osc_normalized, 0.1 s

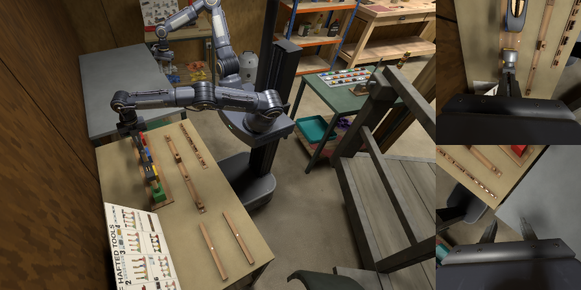R 373 -429 1080, 13 12 -98, 71 -71 0, 49. L 658 45 1034, 1 0 -100, -100 -1 -1, 5. Base. Camera 622 800 1746, -30 -60 -74, -89 45 -1

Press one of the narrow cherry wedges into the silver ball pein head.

[0.000, 0.000, 0.000, 0.000, 0.000, 0.000, 0.11, 0.002, 0.000, 0.047, -0.002, -0.008, 0.001, 1.00, 0.000, 0.000, 0.000]
